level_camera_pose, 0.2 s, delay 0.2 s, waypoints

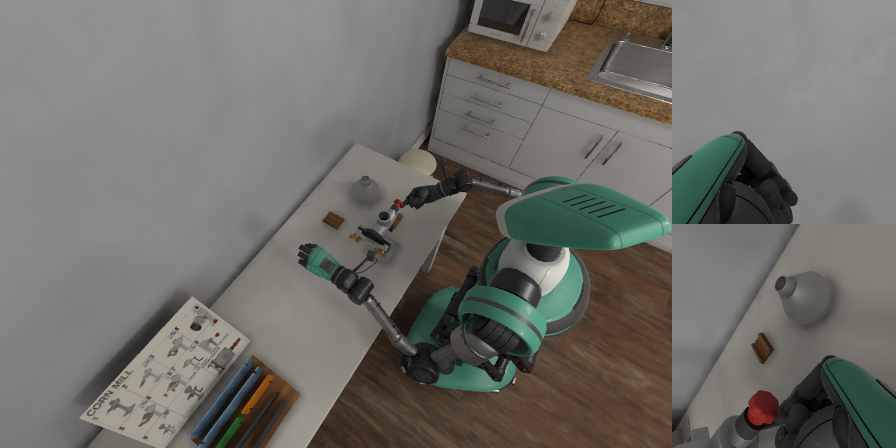R 161 1061 695, -80 17 -58, -36 64 68, 0, tips 21 44 80, 16 56 127, 6 43 74, -10 40 66, -22 38 60. L -179 920 465, -61 52 60, 51 84 -19, 0, tips 21 -44 80, 17 -48 124, 6 -44 75, -10 -40 66, -22 -39 59. Base. Camera 1257, -8 86 51, 100 9 0
R540765424420517442464564568000t500500500i500500500m500500500r500500500l500500500 L455730366439552560551584481000t500500500i500500500m500500500r500500500l500500500 B500500500

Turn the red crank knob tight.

R539766424421517441464564568000i503482494 L455730366439552560552583481000t501499501i500501500m500500501l500501501
